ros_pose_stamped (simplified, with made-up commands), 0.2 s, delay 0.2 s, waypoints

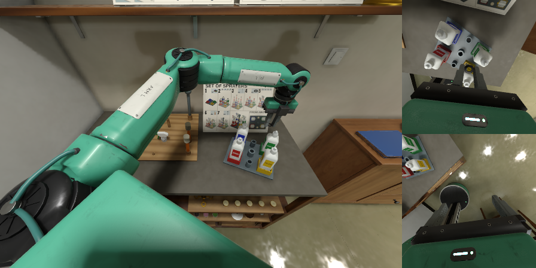R 452 -368 1293, 0 0 -100, 0 -100 0, 110. L 671 -13 1087, -1 1 -100, 48 -88 -1, 23. Base. Head 29 46. Camera 126 37 1487, 61 34 -72, 49 -87 0
right_pose: {position: {x: 0.4519, y: -0.3680, z: 1.2925}, orientation: {x: -1.000, y: 0.000, z: 0.001, w: 0.001}}
right_gripper: {position: 0.1100}
left_pose: {position: {x: 0.6712, y: -0.0131, z: 1.0867}, orientation: {x: -0.969, y: -0.246, z: 0.002, w: 0.005}}
left_gripper: {position: 0.0226}
base: {forward: 0.0000, left: 0.0000, turn_left: 0.000}
head: {pan: 0.508, tilt: 0.799}

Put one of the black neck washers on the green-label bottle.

right_pose: {position: {x: 0.4517, y: -0.3676, z: 1.2926}, orientation: {x: -1.000, y: 0.000, z: 0.001, w: 0.000}}
left_pose: {position: {x: 0.6977, y: -0.0568, z: 1.0751}, orientation: {x: -0.969, y: -0.245, z: -0.003, w: 0.004}}
left_gripper: {position: 0.0205}
base: {forward: 0.0001, left: 0.0000, turn_left: 0.000}
